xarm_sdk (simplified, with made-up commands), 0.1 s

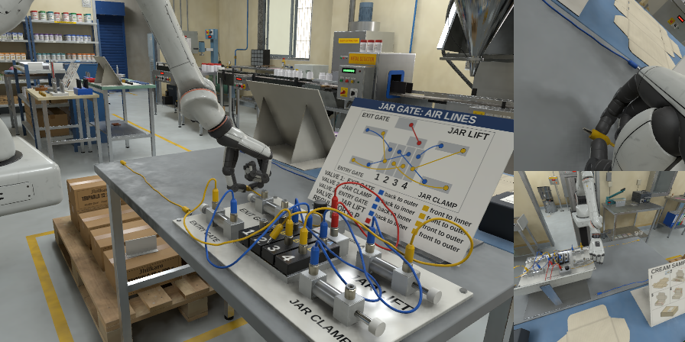R 655 -60 14, -1 -5 -100, 96 -26 1, 0, tips 24 52 154, 26 79 156, 9 61 96, -14 57 86, -30 57 77. Base. Camera -2 -849 390, 63 72 -29, 76 -65 2
arm.set_servo_cartesian([655.3, -59.6, 14.4, 179.5, 3.1, 74.7])
arm.set_gripper_position(0)
arm.move_thumb(23.7, 52.1, 153.6)
arm.move_index(26.1, 79.3, 155.5)
arm.move_middle(9.3, 61.4, 96.2)
arm.move_ring(-14.0, 56.9, 85.8)
arm.move_little(-30.0, 57.3, 77.4)
base.move(0.0, 0.0, 0.0)

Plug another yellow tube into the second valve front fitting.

arm.set_servo_cartesian([655.0, -62.5, 53.6, 176.8, 2.8, 73.5])
arm.set_gripper_position(1)
arm.move_thumb(27.9, 73.0, 143.2)
arm.move_index(30.4, 59.6, 144.0)
arm.move_middle(9.3, 61.4, 92.0)
arm.move_ring(-13.9, 58.0, 81.8)
arm.move_little(-30.0, 58.3, 74.3)
